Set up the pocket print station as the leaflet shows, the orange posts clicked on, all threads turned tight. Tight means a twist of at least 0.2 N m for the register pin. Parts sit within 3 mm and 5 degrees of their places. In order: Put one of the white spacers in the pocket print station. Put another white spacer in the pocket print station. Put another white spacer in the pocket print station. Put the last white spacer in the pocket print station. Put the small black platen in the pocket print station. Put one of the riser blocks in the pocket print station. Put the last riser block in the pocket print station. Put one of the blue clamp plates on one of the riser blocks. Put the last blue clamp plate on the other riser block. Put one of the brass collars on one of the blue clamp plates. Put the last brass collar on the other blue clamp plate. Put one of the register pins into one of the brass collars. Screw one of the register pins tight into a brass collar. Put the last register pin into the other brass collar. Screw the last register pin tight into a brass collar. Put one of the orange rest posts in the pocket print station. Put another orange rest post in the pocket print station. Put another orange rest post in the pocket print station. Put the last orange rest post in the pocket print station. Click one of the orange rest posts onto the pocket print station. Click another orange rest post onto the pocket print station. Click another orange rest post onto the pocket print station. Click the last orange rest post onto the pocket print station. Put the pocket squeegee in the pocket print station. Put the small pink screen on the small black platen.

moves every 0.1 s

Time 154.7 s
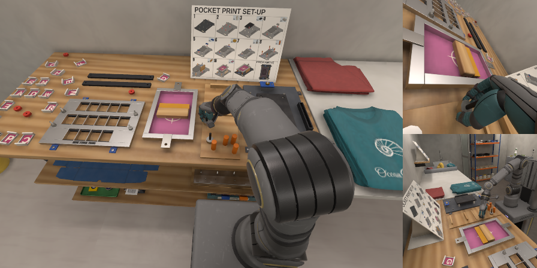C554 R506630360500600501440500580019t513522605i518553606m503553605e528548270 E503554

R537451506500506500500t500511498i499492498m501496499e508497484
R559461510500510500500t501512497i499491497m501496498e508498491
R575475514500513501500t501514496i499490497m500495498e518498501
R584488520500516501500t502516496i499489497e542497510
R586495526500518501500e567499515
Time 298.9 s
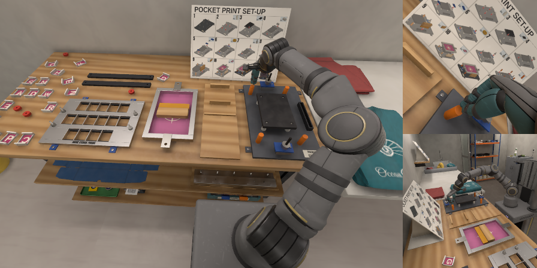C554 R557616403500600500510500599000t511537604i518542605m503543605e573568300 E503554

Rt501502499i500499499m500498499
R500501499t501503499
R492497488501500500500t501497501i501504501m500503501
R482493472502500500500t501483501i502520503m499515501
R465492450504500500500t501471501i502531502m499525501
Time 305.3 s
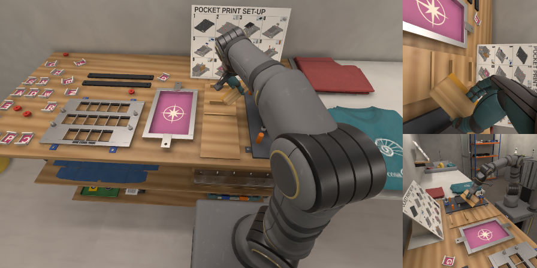C554 R536599370557582496463530588041t513512605i517566605m503566605e536547274 E503554

R574503497477479481500t499518497i500489499e493505517
R574503496476479482500
R576503496476479483500
R577502496476478484500
R579502496476479486500
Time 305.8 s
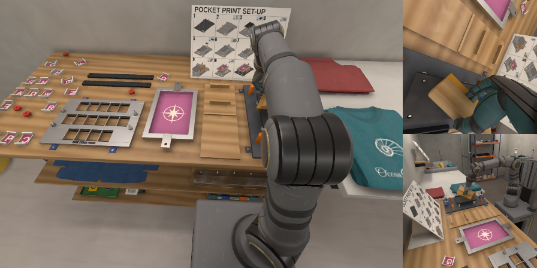C554 R562599369575566492454561565041t512512604i517565605m503566605e534549281 E503554

R580502496476479488500
R581503496477481489500
R580505495479482491500
R573515495481484492500t502517497
R562525496484487494500
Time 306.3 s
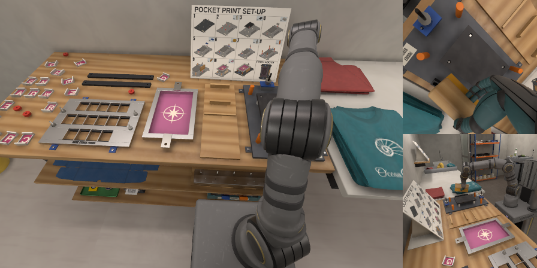C554 R595600367586551496452583528041t512512604i518565605m503566605e538554293 E503554

R544534497488490496500
R527536499
R513528499
R505516500499499499500
hold
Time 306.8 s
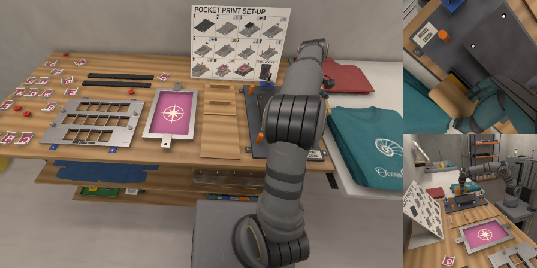C554 R607611367588547498453587515041t512512604i518565605m503566605e541558299 E503554

hold
hold
hold
R500502500500500499500
R500505499500501497500e494501502
R500507499500502496500e492502502
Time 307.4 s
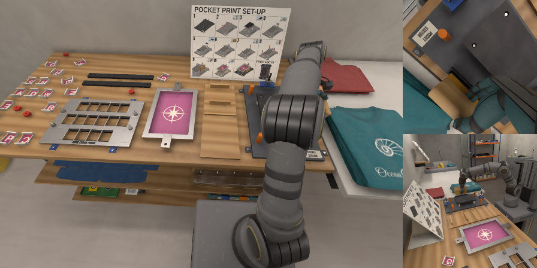C554 R607612367589546498455588515041t512512604i518565605m503566605e540558299 E503554

hold
hold
R500504500
R499506500
R499508500
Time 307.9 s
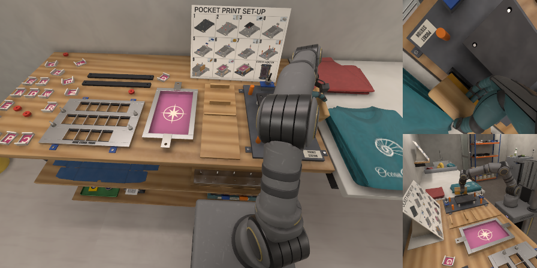C554 R607614366590544497457589515041t512512604i518565605m503566605e538558300 E503554

R498509500499500500500
R499508499498499500500
R499507498497499500500t504518497i500490498m500494499
R500506499496499500500
R500506501494499500500
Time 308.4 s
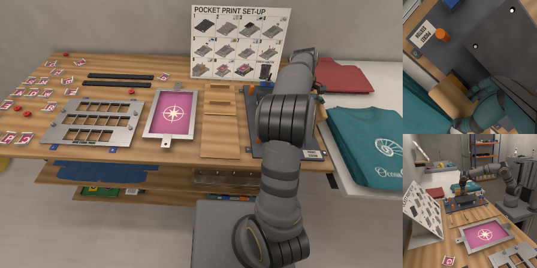C554 R606616366590544496457590512041t513511604i518565605m503566605e538559301 E503554

R500507503493498500500
R500507504492498501500
R500507504493498501500
R500506503494499500500
R500504502
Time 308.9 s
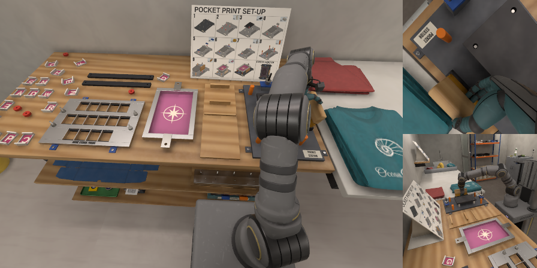C554 R606618367590544494456590503041t514511604i518565605m503566605e539562304 E503554

hold
R501502501499500500500t500518497
hold
hold
R501501500
R501502500500500501500t500513498i500493499m500496500
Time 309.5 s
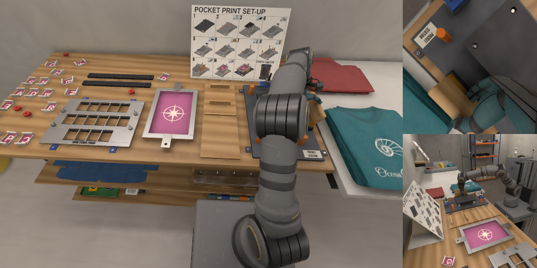C554 R606618368590544494456590502041t513511604i518565605m503566605e539563305 E503554

R502503499501500504500t500504500i500498500m500499500
R503504499502499508500t500499500i500501500m500501500
R503504499502499512500t500499500i500501500m500502500
R503503499502499515500t501499500i500502500m500503500
R504502499501500518500t501499500i500503500m500503500
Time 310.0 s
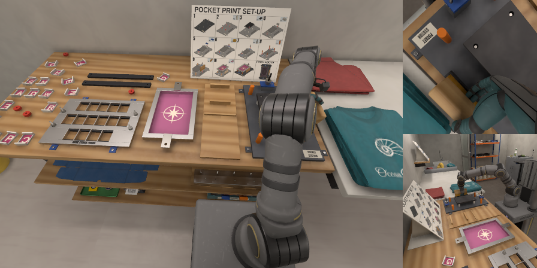C554 R607619367585553495447585503047t513507604i518566605m503567605e542562305 E503554

R504501499502499521500t501500500i500503500m500503500
R505501499503498526500
R505499499507495531500
R507497498510493536500t500501500i500501500
R508495497514492539500
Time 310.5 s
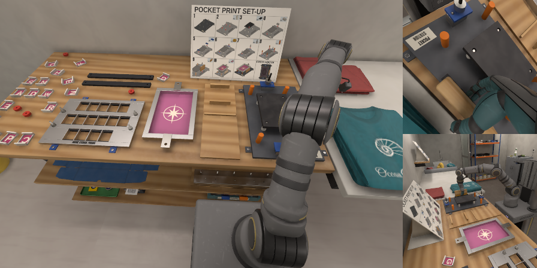C554 R607620367563578501422562504051t514507604i518570605m503570605e554564305 E503554

R508495497518492540500
R508494497522492539500
R507495497522494535500t499501500
R506496497520496529500
R504498498514498520500
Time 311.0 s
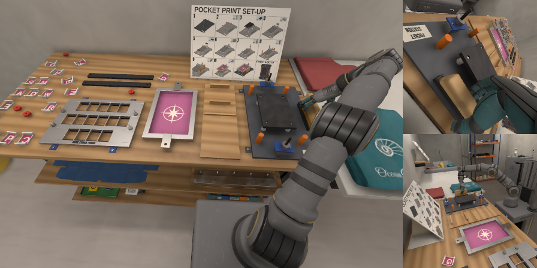C554 R608618367518595527402517506050t513507604i518570605m503570605e570567301 E503554

hold
hold
hold
R500501500
hold
Rt500504500i500497500m501497500
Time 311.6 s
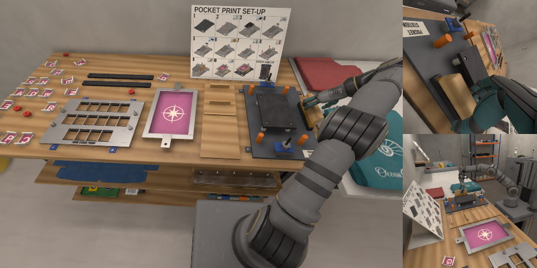C554 R609618367509594534400507506050t513507604i518570605m503570605e573568300 E503554

Rt500505500i500495500m501495500
Rt500505500i500495500
Rt500505500i500495500m500495500
Rt500504500i500495500m500496500
Rt500504500i500495500m500495500
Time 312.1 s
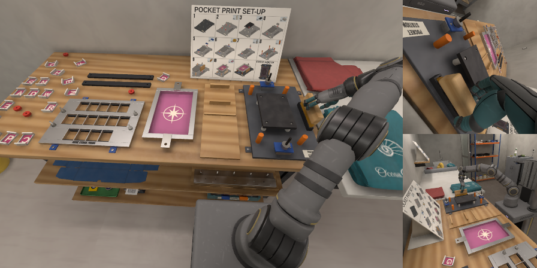C554 R609618367509594534400507506036t513514604i518563605m504563605e573568300 E503554

Rt500504500i500495500m500496500
Rt500504500i500499500m500496500
Rt500504500m500498500
Rt500504500i500501500m500501500
Rt499504500
Rt499504500
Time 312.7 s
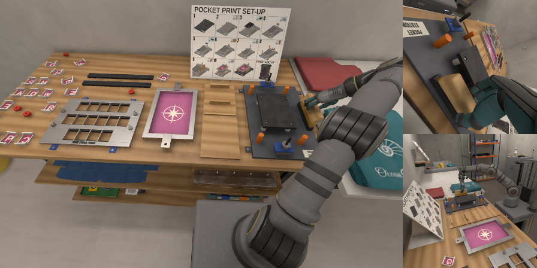C554 R609618367509594534400507506029t513520605i518562606m504562605e573568300 E503554

Rt500504500
Rt500504500
Rt500504500
Rt500504500
Rt500504500
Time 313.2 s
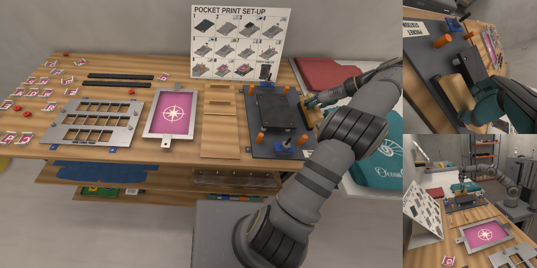C554 R609618367509594534400507506023t513526605i518563606m504562605e573568300 E503554

Rt500504500
Rt500504500
Rt500500499i500499500
Rt500503498i500495499m500498499
Rt500505498i500494499
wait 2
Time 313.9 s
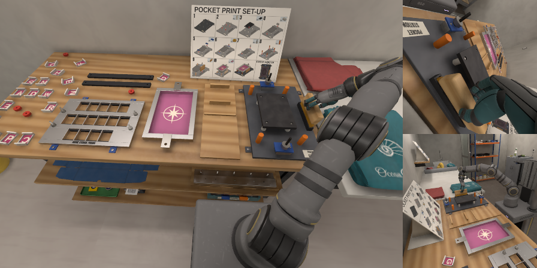C554 R609618367509594534400507506019t513529604i518561605m504561605e573568300 E503554

R498501500500500497500
R496501500500500494500
R494500500500500492500
R494500500499499491500
hold
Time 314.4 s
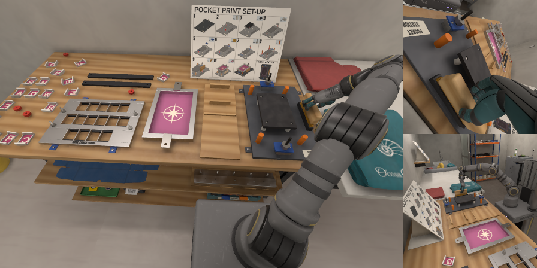C554 R607618367516593533401515506019t513529604i518561605m504561604e570565299 E503554

hold
R499501500500500498500
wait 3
Rt501504499i500497499m500499500
Rt500501500i500499500
Rt500499500i500501500m500501500
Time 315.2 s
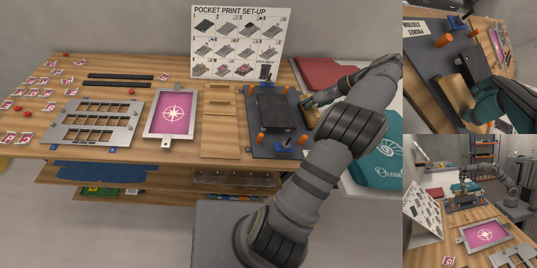C554 R607618367518593533402517505021t513528604i518562605m504562605e568564299 E503554

Rt500499500i500501500m500502500
Rt500498500i500502500m500503500
Rt500497500i500503500m500503500
Rt500496500i500504500m500503500
Rt500491500i500502500m500501500
Rt500491500i500499500m500499500
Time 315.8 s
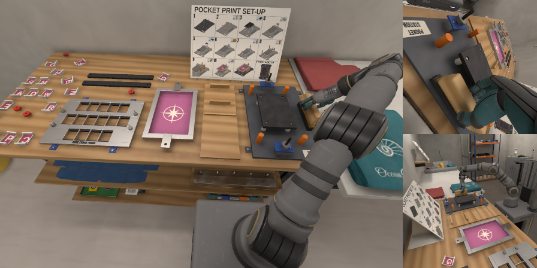C554 R607618367518593533402517505031t512522604i518566605m504565605e568564299 E503554

Ri500497500m500498500
Rm500498500
hold
R500499500
R500491500
R500481500e498500501
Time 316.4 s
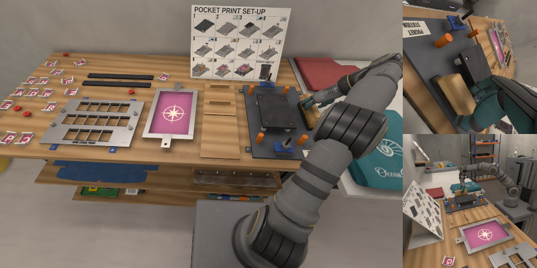C554 R607617367518593533402517505034t512517604i518563605m504563605e568564299 E503554

R500471500
R500467500
R500474500
R500485500
hold
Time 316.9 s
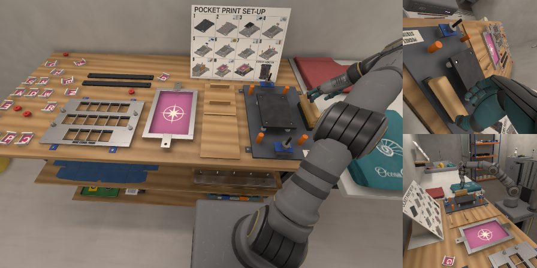C554 R607607367518593533402517505034t512517604i518563605m504563605e568564299 E503554

hold
hold
hold
B500505500
B500517500
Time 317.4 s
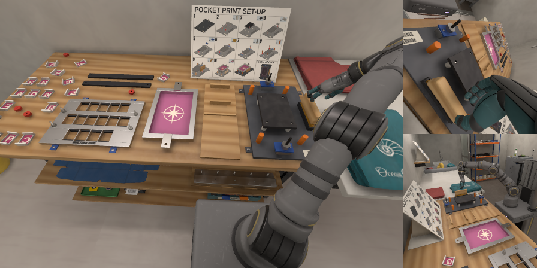C554 R606606367518593533402517505034t512517604i518563605m504563605e568564299 E503554

B500532500
B500541500
B500539500
B500527500
hold
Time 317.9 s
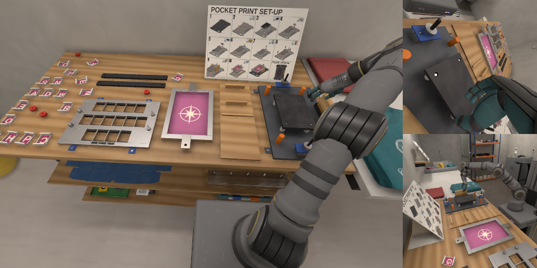C554 R606605366518592533402518505034t512517604i518563605m504563605e569563297 E503554

hold
hold
hold
hold
hold
R485501501
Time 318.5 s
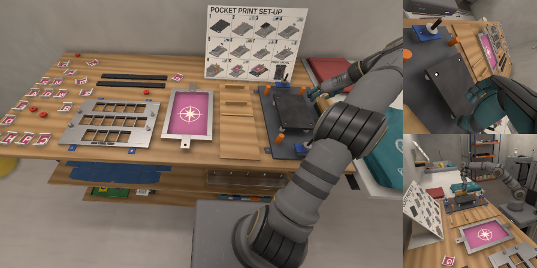C554 R604605366518593533402517505034t512517604i518563605m504563605e565563299 E503554

R468501502499500500500t501504500i499497500
R446501504498500500500t500501500i500498500m500499500
R431500505496501501500t500502500i500499500m500500501
R421501505495501501500t500505499i500497499m500498500
R416501505495501501500t500499500i500499500m500500501
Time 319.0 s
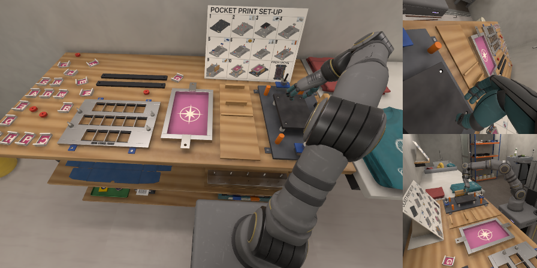C554 R582605368518594530402517506028t513520604i518560605m504562605e555555294 E503554

R415501505494501501500t500503500i500497500m500499500
R414501506494501501500t500498500i500501500m500498500
R414500506493501501500t500499500i500501500
R413500506493501501500
R414501506493501501500
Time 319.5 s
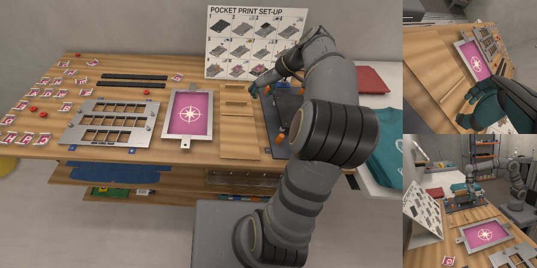C554 R549604370518596521402517506028t513519604i518560605m504560605e544550288 E503554

R414501506493501501500
R414501506493501502500
R414501506493501502500
R414501506493501502500
R414501506493501501500
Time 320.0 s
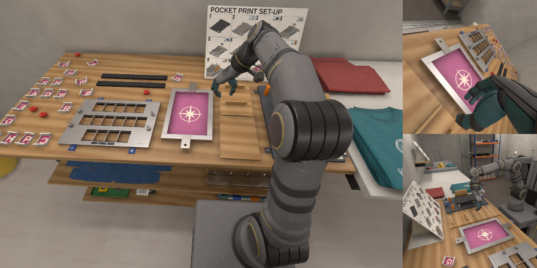C554 R520605372517598513401516506028t513519604i518560605m504560605e537551290 E503554

R414501506493501501500e472514520
R414501506494501501500
R414501505494501501500
R414502505495501502500
R417510505495501502500
